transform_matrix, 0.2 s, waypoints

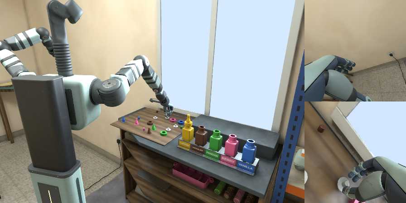R 619 -352 41, 0 0 -100, 93 -37 0, 19, tips 13 24 105, 20 54 105, 5 55 105, -9 34 55. L 441 331 394, 0 0 -100, -99 -17 0, 81, tips 13 10 103, 18 -89 104, 3 -89 105, -11 -90 102. Base. Camera -691 -614 593, 91 26 -32, 27 -96 -2
right matrix: 0.372 0.928 0.000 0.619 0.928 -0.372 0.000 -0.352 0.000 0.000 -1.000 0.041; gripper: 0.019; thumb: 0.013 0.024 0.105; index: 0.020 0.054 0.105; middle: 0.005 0.055 0.105; ring: -0.009 0.034 0.055
left matrix: 0.169 -0.986 0.000 0.441 -0.986 -0.169 0.002 0.331 -0.002 0.000 -1.000 0.394; gripper: 0.081; thumb: 0.013 0.010 0.103; index: 0.018 -0.089 0.104; middle: 0.003 -0.089 0.105; ring: -0.011 -0.090 0.102
base: 0.000 0.000 0.000

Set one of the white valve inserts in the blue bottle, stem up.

right matrix: 0.382 0.924 0.000 0.618 0.924 -0.382 0.000 -0.352 0.001 0.000 -1.000 0.034; gripper: 0.010; thumb: 0.013 0.029 0.105; index: 0.020 0.049 0.105; middle: 0.005 0.050 0.105
left matrix: 0.164 -0.986 0.002 0.441 -0.986 -0.164 0.005 0.330 -0.005 -0.003 -1.000 0.394
